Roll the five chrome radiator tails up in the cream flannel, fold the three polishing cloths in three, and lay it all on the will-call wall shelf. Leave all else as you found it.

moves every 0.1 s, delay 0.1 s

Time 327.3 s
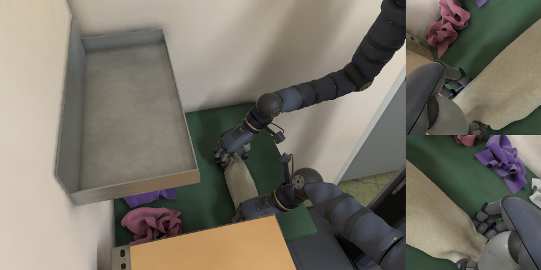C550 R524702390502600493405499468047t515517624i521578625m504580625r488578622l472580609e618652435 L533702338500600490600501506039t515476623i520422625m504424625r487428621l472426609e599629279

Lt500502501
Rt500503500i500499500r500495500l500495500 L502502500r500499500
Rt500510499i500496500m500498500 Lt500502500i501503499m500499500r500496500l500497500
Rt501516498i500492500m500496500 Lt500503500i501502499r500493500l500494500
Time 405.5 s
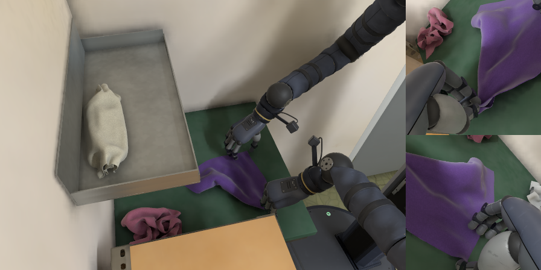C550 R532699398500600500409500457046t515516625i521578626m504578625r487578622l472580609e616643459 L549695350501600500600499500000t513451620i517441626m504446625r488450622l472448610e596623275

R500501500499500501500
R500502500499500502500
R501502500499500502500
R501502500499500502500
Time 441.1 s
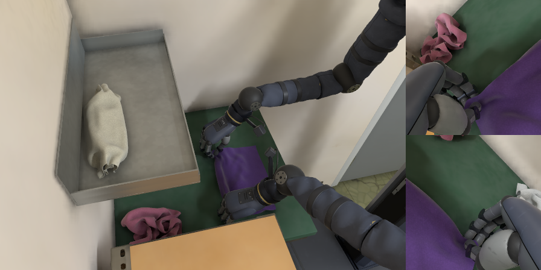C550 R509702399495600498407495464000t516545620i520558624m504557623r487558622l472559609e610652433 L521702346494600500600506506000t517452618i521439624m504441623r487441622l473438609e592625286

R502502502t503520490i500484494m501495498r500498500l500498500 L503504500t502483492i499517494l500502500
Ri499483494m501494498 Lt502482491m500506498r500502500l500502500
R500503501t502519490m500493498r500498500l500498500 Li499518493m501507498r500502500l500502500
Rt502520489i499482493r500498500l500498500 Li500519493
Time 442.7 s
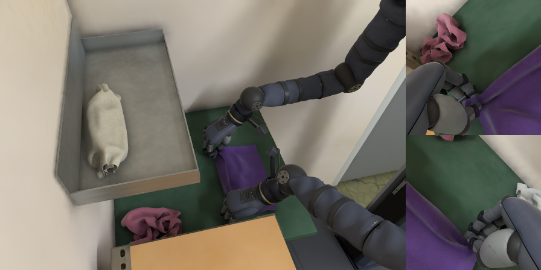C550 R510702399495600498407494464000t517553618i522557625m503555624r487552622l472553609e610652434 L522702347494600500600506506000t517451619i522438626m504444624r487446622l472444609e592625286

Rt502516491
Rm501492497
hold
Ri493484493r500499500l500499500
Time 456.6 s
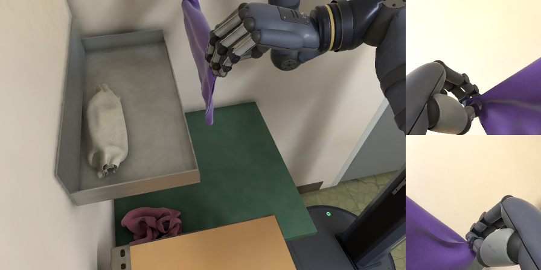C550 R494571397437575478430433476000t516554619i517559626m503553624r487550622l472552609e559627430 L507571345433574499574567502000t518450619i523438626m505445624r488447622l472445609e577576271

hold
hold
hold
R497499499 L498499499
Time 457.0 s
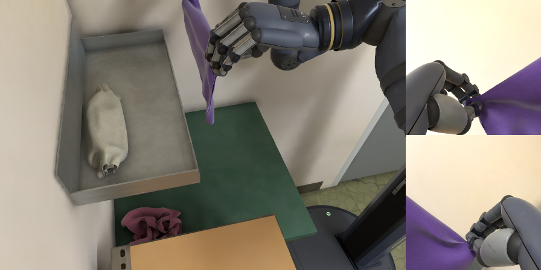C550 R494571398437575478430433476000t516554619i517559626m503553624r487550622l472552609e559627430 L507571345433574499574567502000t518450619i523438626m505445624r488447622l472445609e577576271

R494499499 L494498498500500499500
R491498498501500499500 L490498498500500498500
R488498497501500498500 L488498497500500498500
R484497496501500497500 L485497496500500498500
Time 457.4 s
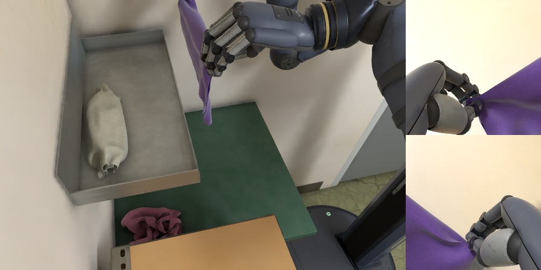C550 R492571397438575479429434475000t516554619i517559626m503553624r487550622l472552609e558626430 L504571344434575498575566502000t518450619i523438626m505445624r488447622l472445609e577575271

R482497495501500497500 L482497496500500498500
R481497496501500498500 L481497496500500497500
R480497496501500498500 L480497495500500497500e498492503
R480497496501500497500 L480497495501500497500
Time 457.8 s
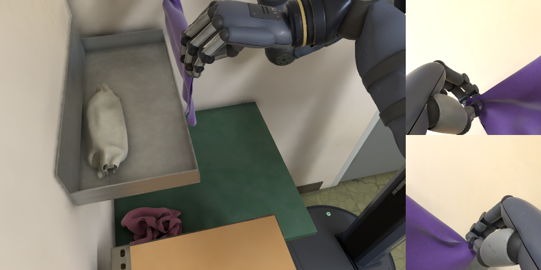C550 R484570395441578480426438474000t516554619i517559626m503553624r487550622l472552609e554621428 L497570343437578498578563501000t518450619i523438626m505445624r488447622l472445609e576574273

R481498495501500497500 L481498495500500497500
R481501495501500497500 L481501495500500496500
R481504495501500496500 L481504495500500496500
R482506495501500495500 L482507496500500496500
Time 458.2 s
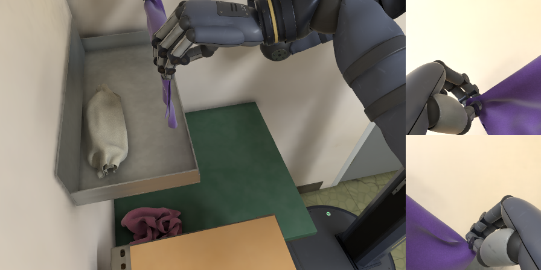C550 R475570393445581481423442473000t516554619i517559626m503553624r487550622l472552609e549616426 L488569340442582498582558502000t518450619i523438626m505445624r488447622l472445609e575571275

R482508495502500496500 L482508496500500495500
R482509496502500496500 L482509495501500495500
R482508496501500495500 L482508495501500495500
R483508496501500495500 L482508496500500495500
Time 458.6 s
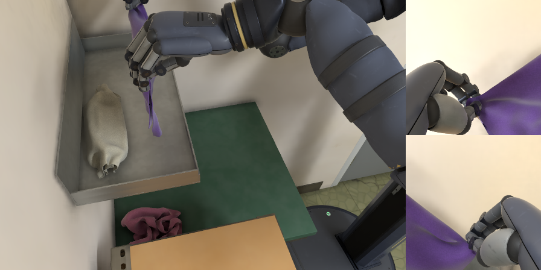C550 R467573391451586483419448471000t516554619i517559626m503553624r487550622l472552609e547612425 L480573339448586499586552502000t518450619i523438626m505445624r488447622l472445609e573571279

R483508496502500496500 L483508496500500496500
R485507497502500497500 L486507496500500496500
R488505497501500497500 L489506497500500497500
R492504498e498495498 L491504498500500498500e498495506
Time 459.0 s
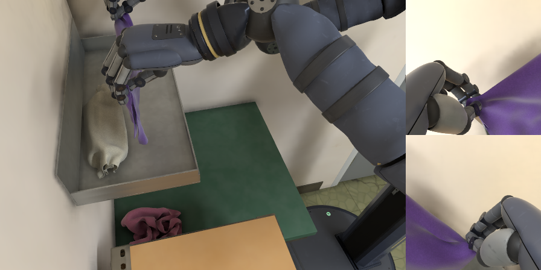C550 R460577390458589485416455470000t516554619i517559626m503553624r487550622l472552609e544608423 L472577337455589499589545502000t518450619i523438626m505445624r488447622l472445609e572571284

R494503498501501499500e499497496 L494502498500500498500
L498500499
R500500500500500500500
hold
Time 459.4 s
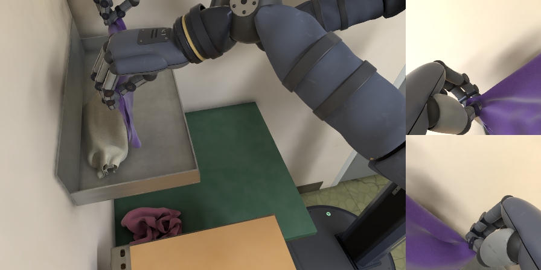C550 R457579389460591486415458470000t516554619i517559626m503553624r487550622l472552609e544607421 L470578336458591499591542502000t518450619i523438626m505445624r488447622l472445609e571569286

L500500500
hold
hold
hold
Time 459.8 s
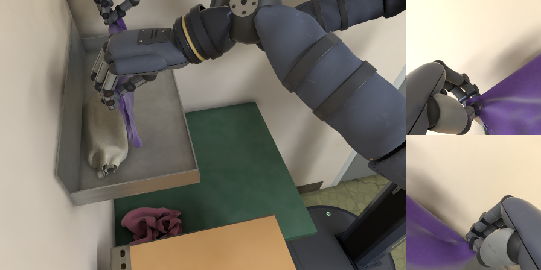C550 R457578389460590486415457470000t516554619i517559626m503553624r487550622l472552609e544607421 L470578336458591499591542502000t518450619i523438626m505445624r488447622l472445609e571569286

hold
hold
hold
R500501500 L500502500
R500504500500500499500 L500504500
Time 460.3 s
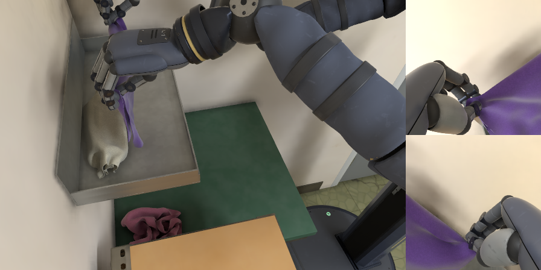C550 R457579389460590486415457470000t516554619i517559626m503553624r487550622l472552609e544607421 L470578336458591499591542502000t518450619i523438626m505445624r488447622l472445609e571569286

R500507500 L500506499500500499500
R500508500501500498500 L500508499500499498500
R500509500 L500510500
R501510500500500498500 L501511500500500498500
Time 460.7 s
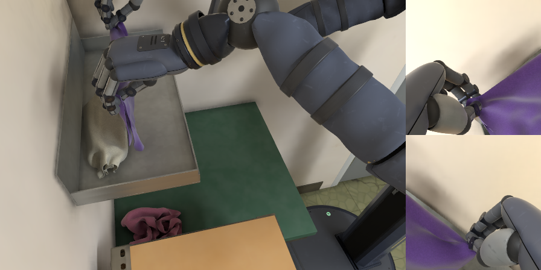C550 R457582389462591487414460470000t516554619i517559626m503553624r487550622l472552609e544608422 L469582336459591499591541503000t518450619i523438626m505445624r488447622l472445609e571571287

R504512501500500498500 L504512500
R506513501 L506513501500500499500
R508512502501500499500 L508513501500500499500
R509511502 L509511502500500498500
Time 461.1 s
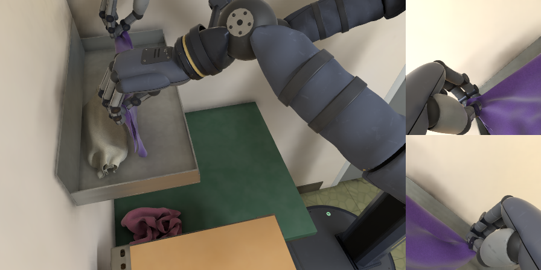C550 R458587389464592487413461470000t516554619i517559626m503553624r487550622l472552609e546611422 L471587336461592499592539502000t518450619i523438626m505445624r488447622l472445609e571573286

R510511502500500499500 L510511503
R511511503 L511510502500500499500
R511510503501500499500 L511510502
R511510503 L511510503500500499500
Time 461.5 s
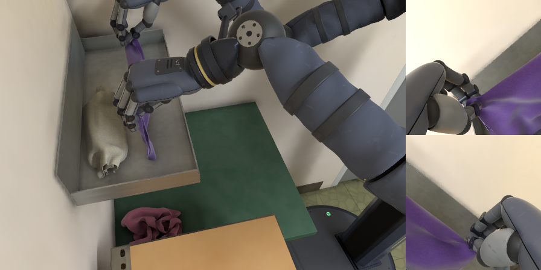C550 R463592390465593487413462469000t516554619i517559626m503553624r487550622l472552609e549616424 L475592337463593499593537503000t518450619i523438626m505445624r488447622l472445609e572577283

R511509503500500499500 L511510503
R511509503500500499500 L511509502500500499500
R511510503 L512510502
R512510502500500499500 L512510503500500499500e502503495
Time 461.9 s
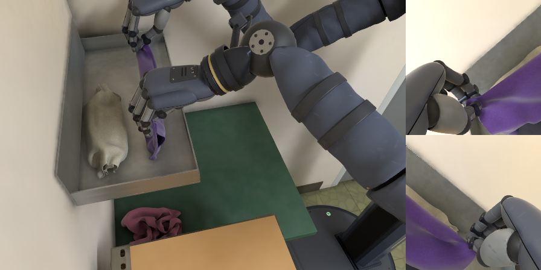C550 R468596392466593488412464469000t516554619i517559626m503553624r487550622l472552609e552620426 L480596338464593499593536503000t518450619i523438626m505445624r488447622l472445609e573580281

R512510502 L511510503500500499500
R511510503501500499500 L511509502
R510509502 L510509502500500499500
R509508502500500499500 L509508502
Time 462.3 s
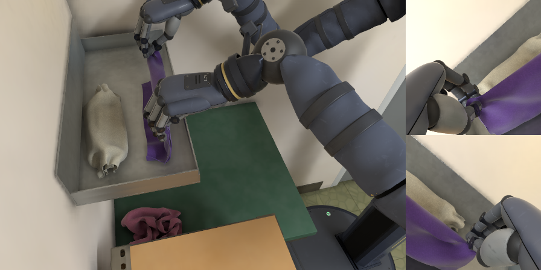C550 R473601393467594488412465469000t516554619i517559626m503553624r487550622l472552609e556625428 L485601340464593499593536502000t518450619i523438626m505445624r488447622l472445609e574582278

R508507502 L508507502
R507506501 L507506502
R505504501 L505505501500500499500
R504503501 L504504500
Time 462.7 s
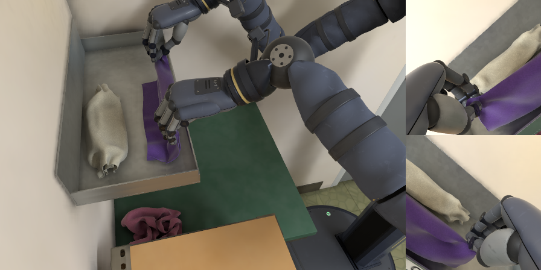C550 R476604393467594488411465469000t516554619i517559626m503553624r487550622l472552609e559628429 L489604341465594499594535503000t518450619i523438626m505445624r488447622l472445609e575584277

R502502501
hold
R500500500
hold
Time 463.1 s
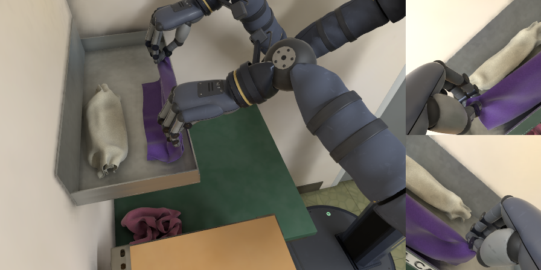C550 R477605394467594488411465469000t516554619i517559626m503553624r487550622l472552609e560629429 L490605341466594499594534503000t518450619i523438626m505445624r488447622l472445609e576585277

hold
R498500499501500499500 L499500500
R496500499 L497500499500500499500
R494501499500500499500 L494501498
R493502498500500498500 L492501498500500499500
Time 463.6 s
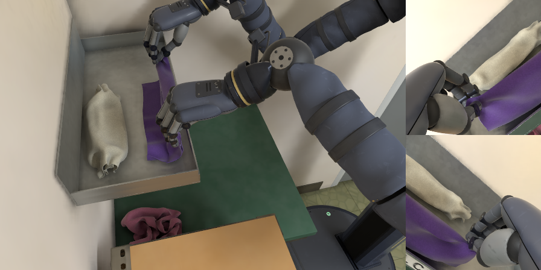C550 R476605394468594489411467469000t516554619i517559626m503553624r487550622l472552609e559628429 L489605340467594499594533503000t518450619i523438626m505445624r488447622l472445609e575585277

R491502497501500498500 L491502498500500498500
R489501497501500498500 L490501498500501497500
R489502497501500497500 L489501497500501497500
R489503497501500497500 L489502497501500497500
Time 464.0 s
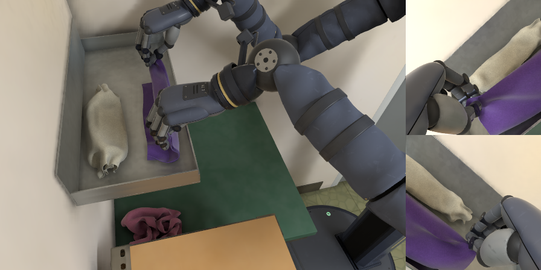C550 R472606392472595490410470468000t516554619i517559626m503553624r487550622l472552609e557625428 L484606340470595499595530502000t518450619i523438626m505445624r488447622l472445609e574584279

R489504498501500497500 L489504497501500497500
R489505498502500497500 L490505498500500497500
R490506497502500497500 L490506498500500497500
R490507498501500497500 L490507498500500497500
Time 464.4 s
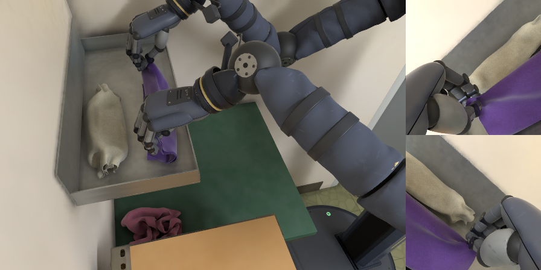C550 R467608391477597492409476467000t516554619i517559626m503553624r487550622l472552609e553622426 L480608338475597500597525502000t518450619i523438626m505445624r488447622l472445609e573583283

R490507498501501497500 L490507497500500497500
R491508498501501497500 L491507497500500497500e496494508
R493508498501500497500 L492509498500500497500e497496508
R494509498501500497500 L494510498500500496500
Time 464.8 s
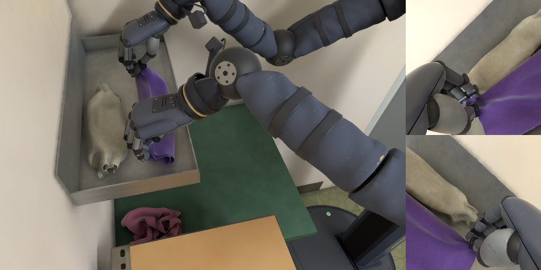C550 R463612390482598494407481468000t516554619i517559626m503553624r487550622l472552609e551619424 L475611337480598500598520502000t518450619i523438626m505445624r488447622l472445609e571582287

R494510498501500497500 L495510499500500496500
R495510499501500497500 L495509499500500497500
R496508499501500498500 L496509498500500498500
R497507499501500499500 L497508499500500498500
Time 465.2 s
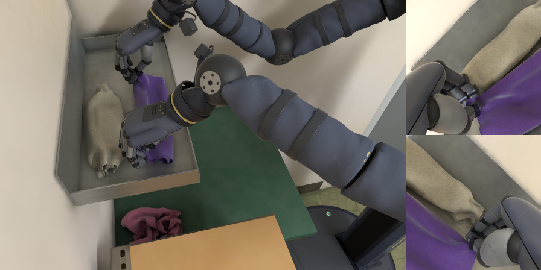C550 R461616390487599495406486468000t516554619i517559626m503553624r487550622l472552609e550618423 L473616337485599500599515502000t518450619i523438626m505445624r488447622l472445609e570582291

R498506499501500499500 L498506499
R499504500 L498503499500500499500
R499502500500500499500 L499501500
hold
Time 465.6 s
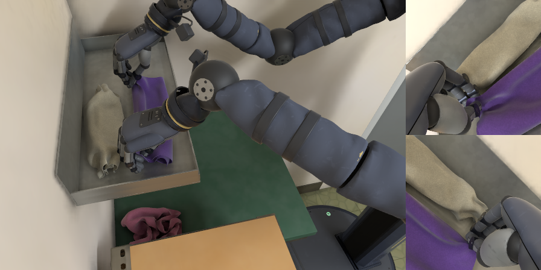C550 R460618390488599496406488467000t516554619i517559626m503553624r487550622l472552609e550617422 L472618336488599500599512502000t518450619i523438626m505445624r488447622l472445609e570583293

hold
hold
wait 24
L499500499500500499500
R500500500 L497500498e498493503
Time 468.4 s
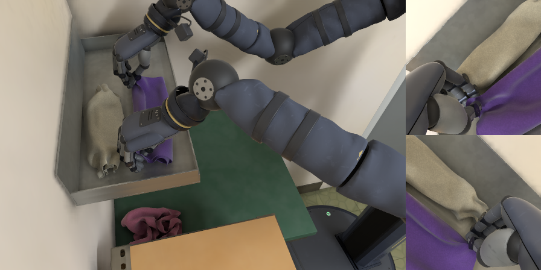C550 R460619390489599496406488467000t516554619i517559626m503553624r487550622l472552609e550617422 L472618337487599500599513502000t518450619i523438626m505445624r488447622l472445609e570583293

R499501500500500499500 L496500498500499499500e498492504
Ri502478491 L496500497500499499500e498492504
R499500500t502510495i502481493m501495497r500501500l500502500 L497499498500500499500t500488494i498517494m500504498r500499500l500499500e499494503
R499499500t500495502i502490496m501500499r500505500l500505500 Lt498502501i498510497m500501500r500497500l500496500e499494501
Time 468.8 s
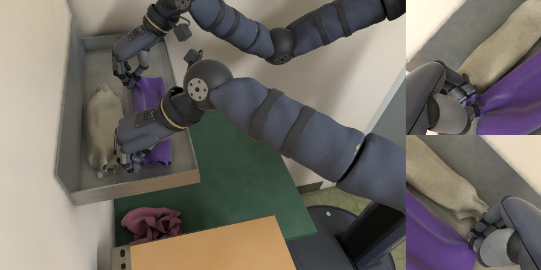C550 R459619389490599496406489467000t516554619i518559626m503553624r487550622l472552609e549617422 L471618336489599500599511503000t518450619i523439626m505445624r488447622l472445609e569580295

Rt499484506i502497499m501504501r500507500l501506500 Lt497512504i498505499m499498501r500495500l500495500
Rt499482506i501498499r500506500l500506500 Lt497514505i499504500m500498502
Rt498479507m500504501 Lt498514504i499504499m500497501
Rt498485503i500501500m500504500r500504500l500504500 Lt499508502i500499500m500497501r500497500l500497500
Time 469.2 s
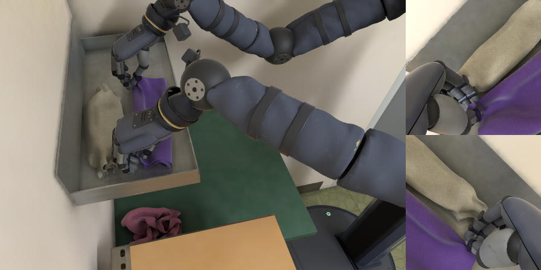C550 R459619390490599496406489467000t516544622i521558626m504556625r487556622l473558609e549616422 L470618336490599500599510502002t515460623i521442625m504443625r488443622l472440609e569578295

Rt499496500 L500499500t500503500i500498500m500498500
R500499500t500501499i500502500
Lt500499500e500496499
Rt500499500i500503500m500502500r500502500l500503500 Lt500501500i500497500m500497500r500498500l500498500
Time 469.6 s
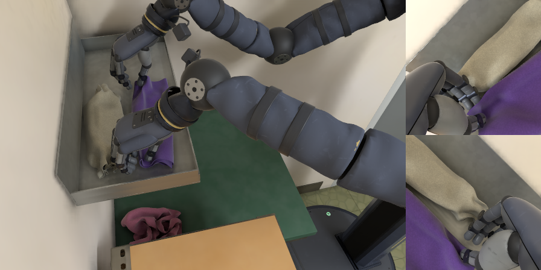C550 R459619390490599496406489467011t515533625i521559626m504559625r487560622l473561609e549616422 L470618336490599500599510502011t515467624i521441625m504441625r487440622l472438609e569578295

Rr500502500
R499499499l500502500 L500499500m500498500
Le500497500
R500500500t500497500i500503500m500503500r500503500l500502500 Lt500503500i500498500m500498500r500497500l500497500
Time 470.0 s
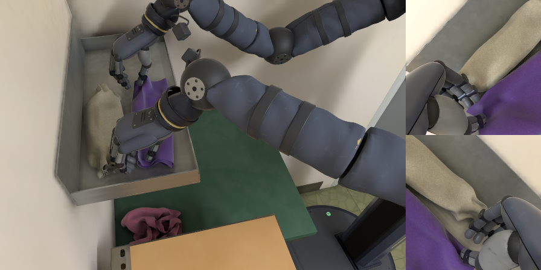C550 R459618389490599496406489467014t515532625i521561626m504561625r487562622l473564609e549616422 L470618336490599500599510502015t515468625i521438625m504438625r487438622l472436609e569577295

Li500498500
Ri500502500l500502500 Li500498500r500498500
R500499500
Rt500497500i500502500m500502500r500503500l500503500 Lt501502500i500497500m500497500r500498500l500498500
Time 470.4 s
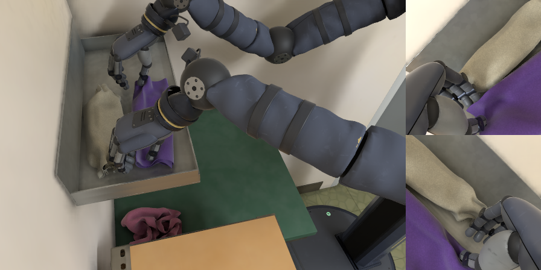C550 R459618389490599496406489467019t515530625i521564626m504564625r487564622l473566609e549616422 L470618336490599500599510502019t514470625i521436625m504436625r487435622l472433609e569576295

R500499500 L500499500
R500499500m500502500r500502500 Lm500498500e499494500
L500499500t500501500
R500499500t500499500i500502500m500502500r500501500l500502500 L500498499t500502500i500499500m500499500r500498500l500498500
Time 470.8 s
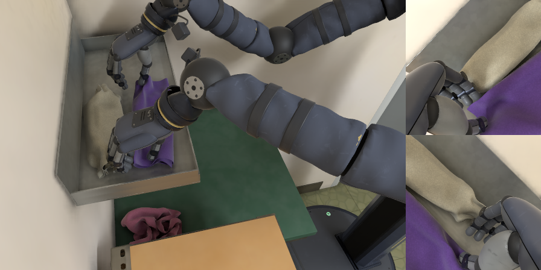C550 R459618389490599496406489467024t515527625i521566626m504566625r487567622l473569609e549616422 L470618336490599500599510502024t515472625i521434625m504434625r487433622l472431609e569575295

R499494499500500501500 L499495500500500502500
R498489499500500502500t500497500i500503500m500503500r500503500l500503500 L499490499500500503500t500503500i500497500m500497500r500497500l501497500
R498486499499500503500 L499488499500500503500
R498486499499500504500 L499487499500500504500l500499500
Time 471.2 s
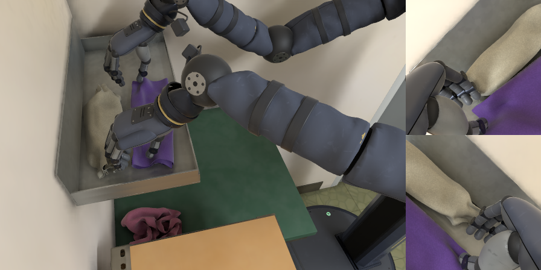C550 R458615389488599496406487467028t514525625i521568626m504569625r487569622l472571609e548615422 L469615335487599500599513502028t515475625i521432625m504432625r487431622l472429609e569574294

R501486500498500504500 L502487501500500504500
R504486501498500505500 L505486502500500505500
R506486502498500505500 L507486502500500505500
R506486502498500505500 L507486501500500505500
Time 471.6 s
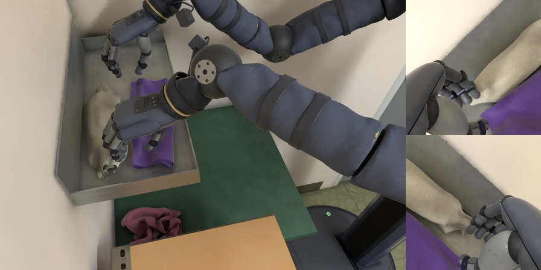C550 R458609389481598493408480468030t514524625i521569626m504570625r487570622l472572609e548615422 L470609336480598500598520503030t515475624i521430625m504430626r487430622l472428609e570572290

R506486501499500505500 L506486501500500505500
R506486501499500504500 L506486501500500505500
R505486501498500504500 L506486501500500505500
R505488501498500504500 L505487502500500504500e504493491
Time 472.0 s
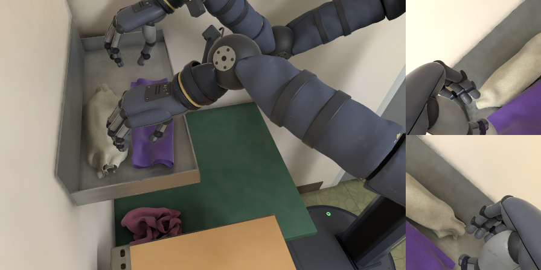C550 R460602390474596491409472468030t514524625i521569626m504570625r487570622l472572609e549616424 L473602336472596499596528503030t515475624i521430625m504430626r487430622l472428609e571571285

R503492501499500503500e501502499 L503493501500500502500
L502498501
hold
L499499500
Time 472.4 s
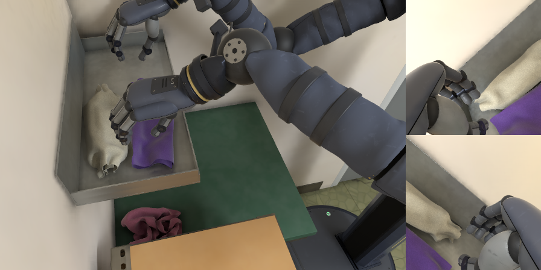C550 R461599390470595490410469469030t514524625i521569626m504570625r487570622l472572609e550617424 L474600337469595499595531503030t515475624i521430625m504430626r487430622l472428609e572570283

hold
R501500500
R502500500
hold
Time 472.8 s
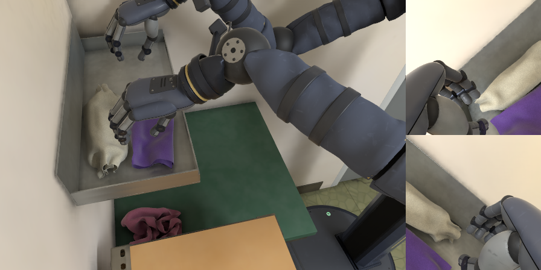C550 R461600390471595490410469469030t514524625i521569626m504570625r487570622l472572609e550617424 L474600337469595500595531503030t515475624i521430625m504430626r487430622l472428609e572570283

hold
hold
R504500501500500501500 L504500501500500501500
R509500502499500502500 L507500501t500501500l500499500
R513501502499499503500 L510500500500500502500e503499491
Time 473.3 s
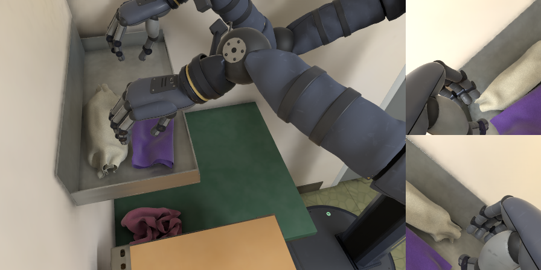C550 R462600390470595490410468469030t514524625i521569626m504570625r487570622l472572609e550618424 L474600337469595500595531502030t515475624i521430625m504430626r487430622l472428609e572570283

R515500502499499503500t501499500i500501500m500501500r500501500l500501500 L511500500e504497490
R517501503499500504500 L513500500500500502500
R519502504498500505500i500501500 L515500501499500502500m500499500r500499500
R522501504498499505500 L516500501500501502500
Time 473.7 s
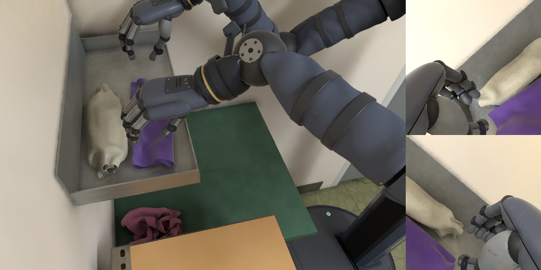C550 R468600391465593488413463469031t515524625i521570626m504570625r487571622l472573609e555623426 L479600337466594499594534502031t515476624i521430625m504430626r487430622l472428609e574569278

R525501505498499505500t500499500i500501500m500501500r500501500l500501500 L518500501500501503500t500501500i500499500l500499500
R527501505498499506500 L521500501500500504500
R529502504497498507500t500499500i500501500m500501500r500501500l500501500 L523500501500500503500i500499500m500499500r500499500
R531504505497498507500t500499500l500501500 L524500502500501503500t500501500
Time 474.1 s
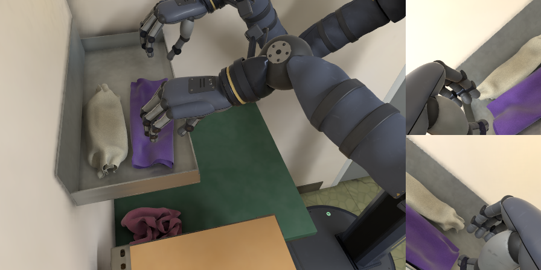C550 R478601393457589484417454469033t515523625i521571626m504571625r487572622l472573609e563631430 L487600338461592499592539502032t515477624i521430625m504430626r487429622l472427609e576571273

R531506504498499506500t500498500i500502500m500501500r500501500l500502500 L524500502500501504500i500499500l500499500e507500486
R528510502499498503500m500501500 L525501502500500504500
R526514500499497501500t500498500i500502500m500502500r500502500l500502500 L524501501500500503500t500501500i500499500m500499500r500499500
R524518499500497499500 L523503499499501502500
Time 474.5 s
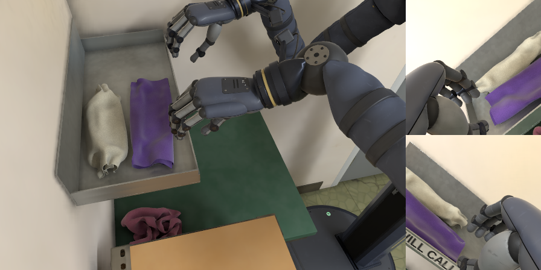C550 R492603395450584480422446469036t515521624i521573626m504572625r487573622l472575609e575640434 L497600339456590500590544501034t515477624i521429625m504429626r487428622l472426609e579572267

R522522497501497498500t500498500i500501500m500502500r500502500l500501500 L522506498499501501500t500501500i500499500r500499500l500499500
R520523496501497497500t500499500m500501500l500501500 L521508496500502500500
R517524495501496496500t500499500i500501500m500501500l500501500e524509501 L521510494t500501500i500499500m500499500r500499500
R513526493501496496500t500499500l500501500 L520511493500502499500
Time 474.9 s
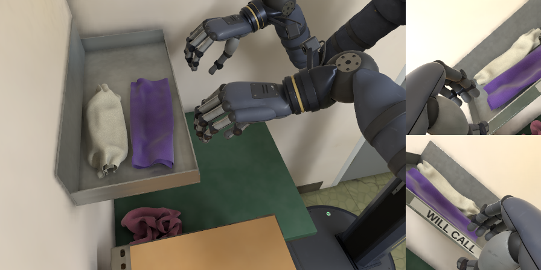C550 R502612394452585478422448465039t515520624i521574626m504574625r487575622l472576609e587646437 L507602338454589500589546499036t515478624i521428625m504428626r487427622l472425609e583574262

R510527491501497495500i500501500m500501500r500501500l500501500 L519512492500502498500t500502500i500499500l501499500
R507528489502497494500t500499500i500501500l500501500 L519512492500502498500e511503487
R505529489502496494500t500499500i500501500m500501500r500501500l500501500 L519511493500502498500m500499500r500499500l500499500e511501487
R505530489502496494500t500499500 L519511493500502498500
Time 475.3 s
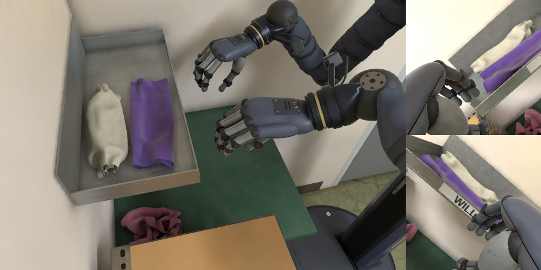C550 R507624390460589478421454460041t515519624i521575626m504575625r487576622l472577609e595648436 L516607334455589502589545497038t514480624i521427625m504427626r487427622l473425609e587577256

R505529489502496494500t500498500i500501500m500501500r500501500l500501500 L520512493500502498500i500499500l500499500
R505529489502496494500 L520512492500502498500
R504528488501497494500i500501500m500501500r500501500l500501500 L519512492500502498500t501501500i500499500m500499500r500499500l500499500
R502528487501497494500 L517513492499502497500
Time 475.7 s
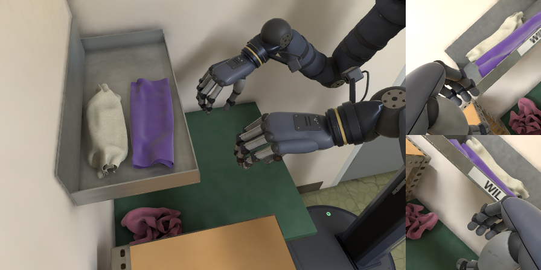C550 R509638385470593479420463453044t515517624i521576626m504576626r487576622l472578609e599649436 L525612331458591503590542494039t514480624i521426626m504426626r487426622l473424609e593579250

R500528486502497495500 L516515492499501496500t500502500i500499500m500499500r500498500l500498500
R498527485502497495500 L515516492500501496500r500499500
R495526485502498495500i500501500m500501500r500501500l500501500 L514516491500501495500t500502500i500498500m500498500r500498500l500498500
R495526485502498495500 L513516491499501495500r500499500e511500490
